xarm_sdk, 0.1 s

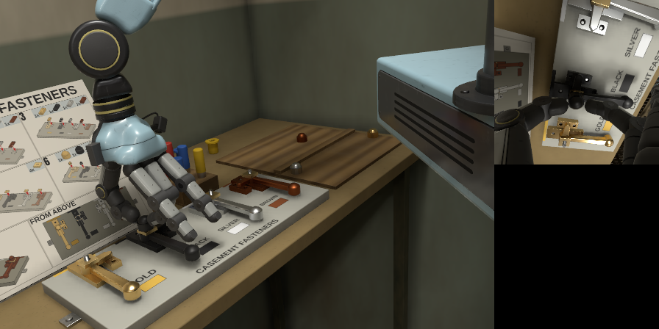R 329 569 60, -4 -6 -100, -57 -82 7, 25, tips 0 -25 158, 30 120 161, 0 23 161, -30 119 162. Base. Camera -372 403 401, 94 -1 -35, -6 -99 -11
arm.set_servo_cartesian([328.7, 569.3, 60.3, 175.9, 0.1, -34.7])
arm.set_gripper_position(138)
arm.move_thumb(0.0, -25.1, 157.7)
arm.move_index(30.3, 120.2, 160.9)
arm.move_middle(0.0, 22.9, 160.7)
arm.move_ring(-30.3, 119.2, 161.9)
base.move(0.0, 0.0, 0.0)

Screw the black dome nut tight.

arm.set_servo_cartesian([329.2, 568.8, 60.1, 176.3, 0.3, -9.4])
arm.set_gripper_position(115)
arm.move_thumb(0.0, -22.1, 157.7)
arm.move_index(30.3, 123.9, 157.3)
arm.move_middle(0.0, 19.9, 159.7)
arm.move_ring(-30.3, 125.2, 156.8)
base.move(-0.1, 0.0, 0.0)
